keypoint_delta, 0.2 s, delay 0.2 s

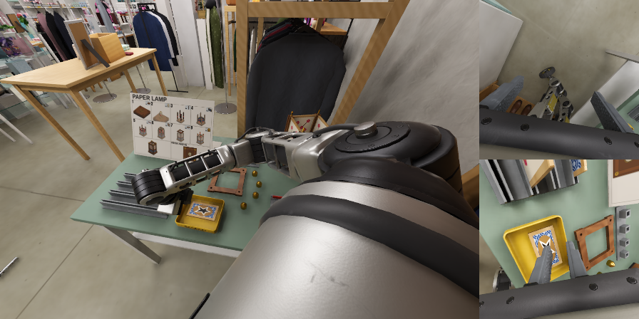R -174 472 295, 9 89 44, 18 -45 87, 24. L -410 242 -259, 0 100 0, -20 0 98, 110. Base. Head -50 45. Camera 574, 0 71 71, 100 0 0

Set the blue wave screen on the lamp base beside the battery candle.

R436461601488509439488531447 E501500
